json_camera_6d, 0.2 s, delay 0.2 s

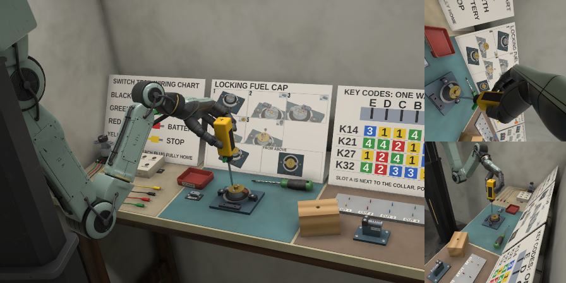R 26 -8 1579, 70 70 10, 36 -47 80, 36, tips 20 29 148, 27 84 150, 5 84 150, -16 83 146. Camera 949, -16 -87 -46
{"arm": {"position": [0.026, -0.008, 1.579], "rotation": [-0.613, 0.530, 0.586, 0.361, -0.472, 0.804], "gripper": 0.036, "thumb": [0.020, 0.029, 0.148], "index": [0.027, 0.084, 0.150], "middle": [0.005, 0.084, 0.150], "ring": [-0.016, 0.083, 0.146]}}

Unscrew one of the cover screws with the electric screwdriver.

{"arm": {"position": [0.027, -0.001, 1.584], "rotation": [-0.605, 0.534, 0.591, 0.368, -0.470, 0.802], "gripper": 0.021, "thumb": [0.017, 0.062, 0.137], "index": [0.027, 0.064, 0.145], "middle": [0.005, 0.074, 0.146], "ring": [-0.016, 0.077, 0.144]}}
